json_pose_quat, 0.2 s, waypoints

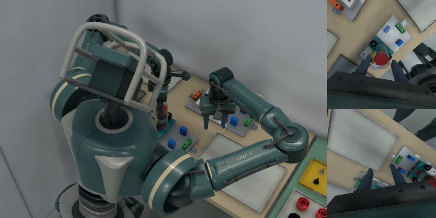R 379 -88 164, -1 0 -100, -78 62 0, 49. L 319 111 156, 1 -1 -100, -77 -63 0, 57. Base. Camera -390 -606 1192, 49 49 -72, 71 -70 1
{"right": {"position": [0.379, -0.088, 0.164], "rotation": [0.003, 0.435, -0.900, 0.000], "gripper": 0.049}, "left": {"position": [0.319, 0.111, 0.156], "rotation": [0.000, 0.903, -0.429, 0.006], "gripper": 0.057}, "base": [0.000, 0.000, 0.000]}

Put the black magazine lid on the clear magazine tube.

{"right": {"position": [0.379, -0.087, 0.164]}, "left": {"position": [0.324, 0.116, 0.182], "rotation": [0.003, 0.913, -0.409, 0.002]}}
